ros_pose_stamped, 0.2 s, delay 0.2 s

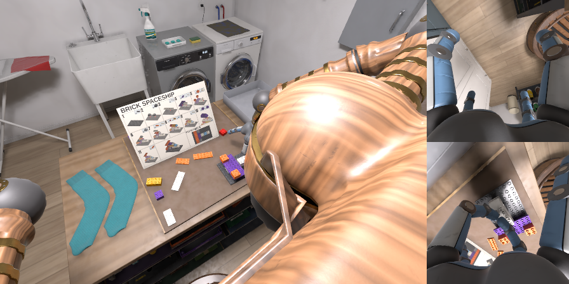R 319 -615 952, 0 -1 -100, 13 99 -1, 2, tips 0 -10 163, 141 0 162, 0 11 163, -146 0 158. L 554 476 1067, 0 0 -100, 0 -100 0, 195, tips 0 110 179, 110 0 179, 0 -110 179, -110 0 179. Base. Head -50 48. Camera 86 -63 1664, 43 -50 -75, -76 -65 0
right_pose: {position: {x: 0.3187, y: -0.6150, z: 0.9522}, orientation: {x: 0.063, y: 0.998, z: -0.004, w: 0.001}}
right_gripper: {position: 0.0021}
right_thumb: {thumb_x: 0.0000, thumb_y: -0.0105, thumb_z: 0.1628}
right_index: {index_x: 0.1413, index_y: 0.0000, index_z: 0.1617}
right_middle: {middle_x: -0.0001, middle_y: 0.0112, middle_z: 0.1632}
right_ring: {ring_x: -0.1457, ring_y: -0.0002, ring_z: 0.1575}
left_pose: {position: {x: 0.5544, y: 0.4758, z: 1.0669}, orientation: {x: -1.000, y: 0.000, z: 0.001, w: 0.001}}
left_gripper: {position: 0.1954}
left_thumb: {thumb_x: 0.0000, thumb_y: 0.1097, thumb_z: 0.1788}
left_index: {index_x: 0.1098, index_y: 0.0000, index_z: 0.1788}
left_middle: {middle_x: 0.0000, middle_y: -0.1098, middle_z: 0.1788}
left_ring: {ring_x: -0.1098, ring_y: 0.0000, ring_z: 0.1788}
base: {forward: 0.0000, left: 0.0000, turn_left: 0.000}
head: {pan: -0.866, tilt: 0.844}

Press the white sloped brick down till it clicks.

right_pose: {position: {x: 0.3178, y: -0.6173, z: 0.9499}, orientation: {x: -0.141, y: 0.990, z: -0.002, w: 0.001}}
right_gripper: {position: 0.0000}
right_thumb: {thumb_x: 0.0000, thumb_y: -0.0047, thumb_z: 0.1601}
right_index: {index_x: 0.1398, index_y: 0.0000, index_z: 0.1627}
right_middle: {middle_x: -0.0001, middle_y: 0.0022, middle_z: 0.1585}
right_ring: {ring_x: -0.1398, ring_y: -0.0002, ring_z: 0.1624}
left_pose: {position: {x: 0.5544, y: 0.4755, z: 1.0670}, orientation: {x: -1.000, y: 0.000, z: 0.000, w: 0.000}}
base: {forward: 0.0001, left: -0.0001, turn_left: 0.000}
